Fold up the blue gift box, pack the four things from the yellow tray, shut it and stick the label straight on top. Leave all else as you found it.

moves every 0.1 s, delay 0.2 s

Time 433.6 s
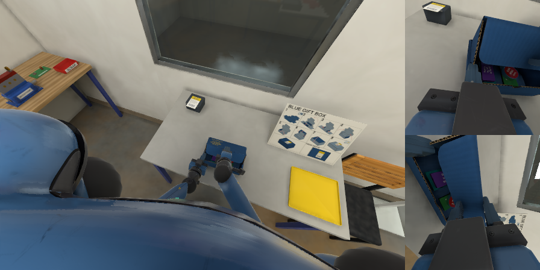C559 R532690337521566572519425563048e556652224 L502707341534539586593500463000e430648243 E517559

L494498497500500500500
L488497495
R500504501500500499497 L484497494
R499507501506501498500 L482494488
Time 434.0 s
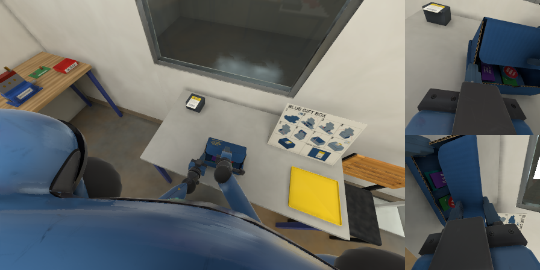C559 R532691336521566572519425563048e556652223 L501706340535538586592500462000e428647240 E517559

R498513500511503497496 L482490483
R498517497509502497500 L482488481
R498518495 L484489483
R498520494497500501500 L491494491
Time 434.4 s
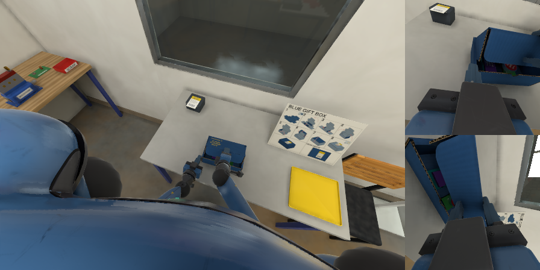C559 R532695336525558577518419555045e557652222 L493703334534539585593500463000e422642232 E517559

R498520493490500503506
R498515494486500505500
R499509494483501506514
R498505494482500506500 L500500500
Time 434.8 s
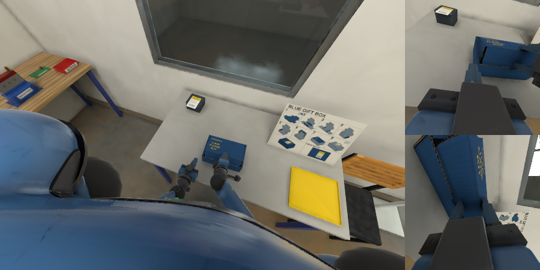C559 R531703333524565572520424561044e557652223 L490701330534539586593500463000e420641230 E517559

R497505494483500506513
R497507493483500505500
R497511493483500505500
R498514494488500504500
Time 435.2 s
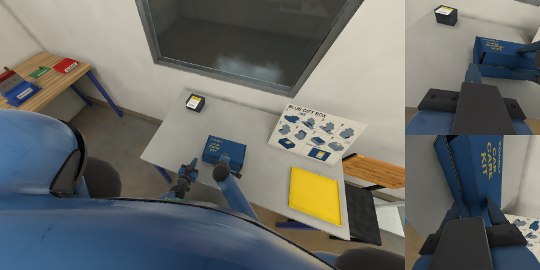C559 R530705330518583553527444578064e554652228 L490701330534539586593500463000e420641230 E517559

R499515496494500502500
R500516498
R500514499
R500509499
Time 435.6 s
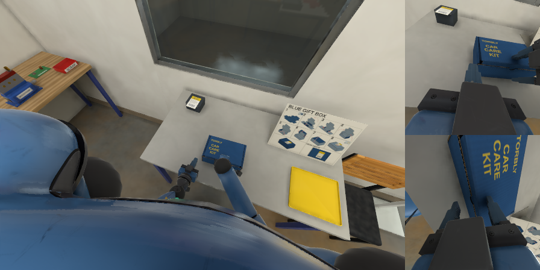C559 R529711328514590540529457586064e552652231 L490701330534539586593500463000e420641230 E517559

hold
hold
hold
hold
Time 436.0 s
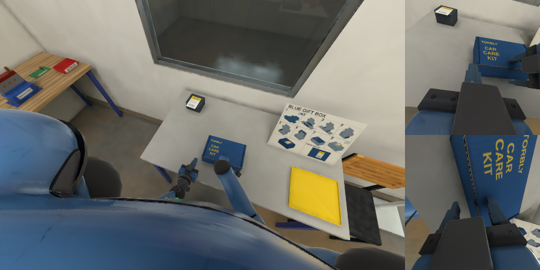C559 R529714328514590541529457586065e552652231 L490701330534539586593500463000e420641230 E517559

hold
L499500500
hold
hold
hold
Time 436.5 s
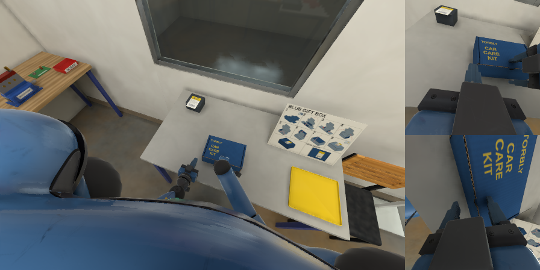C559 R529714328514590541529457585065e553652231 L490701330534539586593500463000e420641230 E517559

R499490495
R497478494499501501492
R493472508499504504500
R490474522498508506482 L500500500
R488476534498511508500
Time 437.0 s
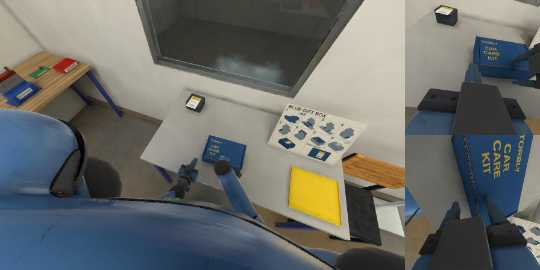C559 R528708327513591540530458585064e552652232 L490701330534539586593500463000e420641230 E517559

R488479540498513509490
R487479542498513509500
R487478541498513509492
R488478540499513510500
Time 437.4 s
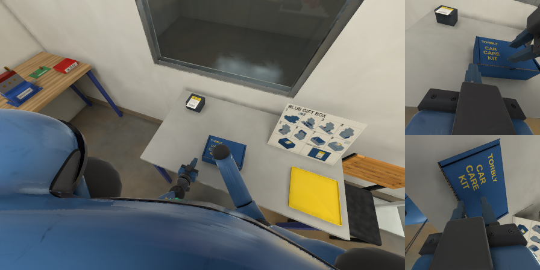C559 R523698342508593536550465580036e546649249 L490701330534539586593500463000e420641230 E517559

R488478539499513510500
R488477539498513509500
R488476540498513509500
R488476540499513510500
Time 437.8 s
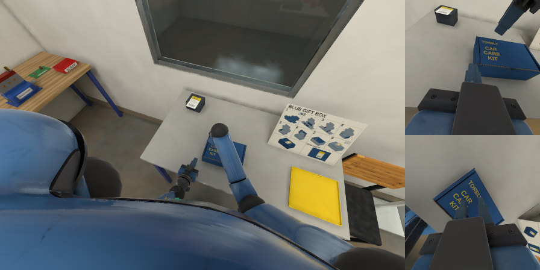C559 R518688360501595532569476568028e541642268 L490701330534539586593500463000e420641230 E517559

R488476539499513510500
R488475538499513510500
R489475537499513510500
R491478533500511509500
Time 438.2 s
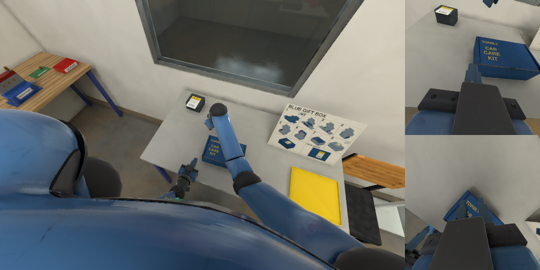C559 R512678378494595531584489553028e538630285 L490701330534539586593500463000e420641230 E517559

R492481527500509507500
R495489515500505504500
R499496504
hold
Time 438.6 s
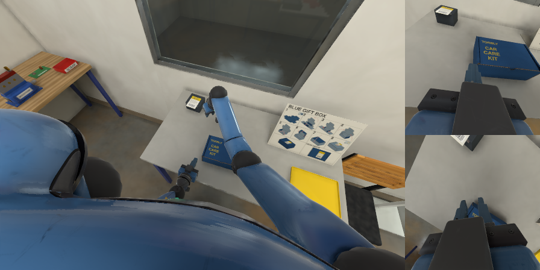C559 R509669391487594531592500539028e536620296 L490701330534539586593500463000e420641230 E517559

hold
hold
hold
R499500500
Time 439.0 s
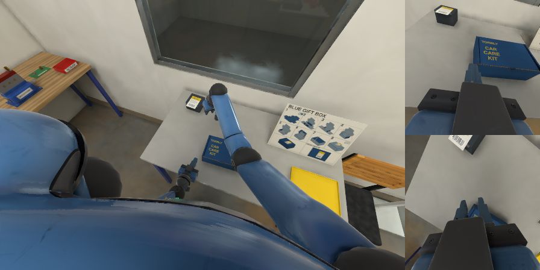C559 R509669392487594532592500539028e536620296 L490701330534539586593500463000e420641230 E517559

R499500500
hold
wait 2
B498503494
B495507483
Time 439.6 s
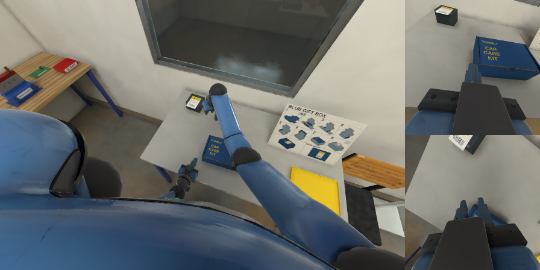C559 R508669392487594532592500539028e536620296 L490701330534539586593500463000e420641230 E517559

B493512471
B491516460
B489521450
B487524441
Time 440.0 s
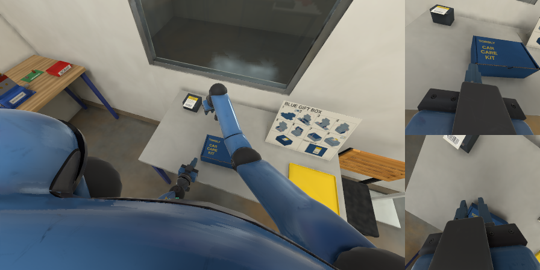C559 R508669391487594531592500539028e536620295 L489701330534539586593501463000e418641231 E517559

B486527434
B485529429
B484531425
B484531424
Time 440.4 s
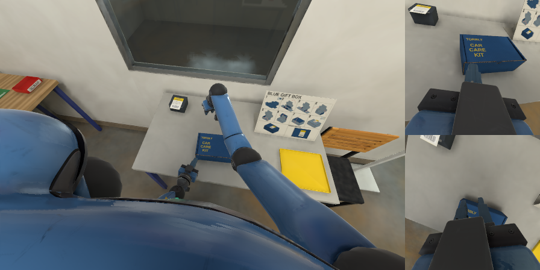C559 R508669392487594532592500539028e536620294 L490701330534539586593500463000e418641232 E517559

B484530426
B485529429
B486527433
B487524440
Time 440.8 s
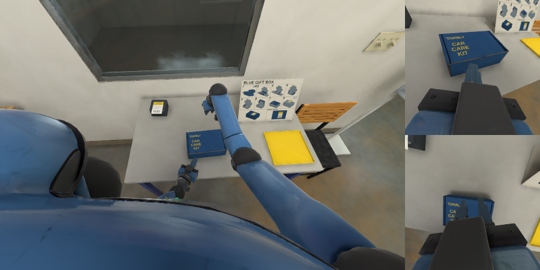C559 R509669392487594532592500539028e537620295 L490701330534539586593500463000e418641232 E517559

B488521449
B491517459
B493512469
B496507481
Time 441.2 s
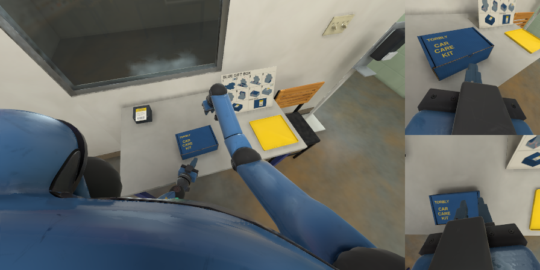C559 R509669392487594532592500539028e537620295 L490701330534539586593500463000e419641231 E517559

hold
hold
hold
hold
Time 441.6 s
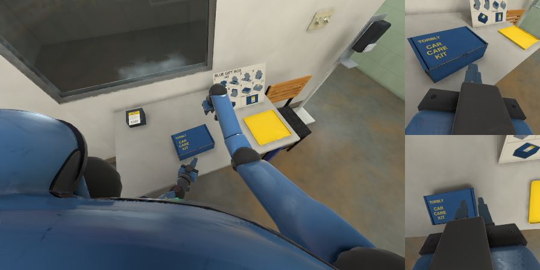C559 R509669392487594532592500539028e537620296 L490701330534539586593500463000e420641230 E517559

hold
hold
R500502500 L500502500
R500508500e500508500 L500508500e500508500
